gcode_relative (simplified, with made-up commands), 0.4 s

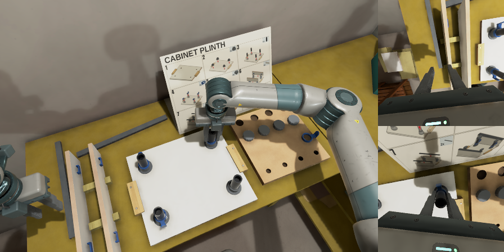R 619 -120 60, 1 0 -100, -32 -95 0, 32. L 529 423 170, 1 0 -100, 0 -100 0, 44. Base. Camera 245 114 817, 50 -19 -84, -37 -93 -1

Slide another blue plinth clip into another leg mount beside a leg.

T1 G91 G1 X0.7 Y0.0 Z11.3 A0.0 B0.0 C0.0 S32.2
T2 G91 G1 X0.6 Y0.0 Z-0.3
